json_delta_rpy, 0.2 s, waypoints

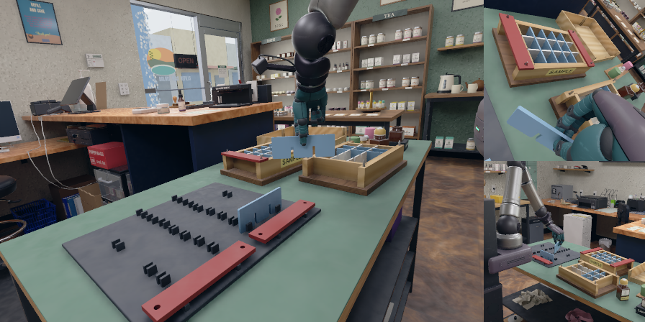R 467 45 166, 0 1 -100, 50 -87 -1, 0, tips 15 39 124, 23 55 125, 7 55 125, -10 40 59, -21 38 56. Base. Camera 178 621 291, 62 -74 -26, -78 -63 -8

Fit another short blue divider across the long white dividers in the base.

{"arm": {"position": {"x": -10.1, "y": -76.7, "z": -0.7}, "rotation": {"roll": -0.5, "pitch": 0.3, "yaw": -13.0}, "thumb": {"thumb_x": 1.2, "thumb_y": 11.8, "thumb_z": -4.6}, "index": {"index_x": -0.5, "index_y": -5.7, "index_z": -2.1}, "middle": {"middle_x": -0.6, "middle_y": -5.8, "middle_z": -2.7}, "ring": {"ring_x": -0.3, "ring_y": 0.1, "ring_z": -0.6}, "little": {"little_x": 0.8, "little_y": 0.3, "little_z": 0.4}}, "base": {"forward": 0.1, "left": 0.0, "turn_left": 0.0}}
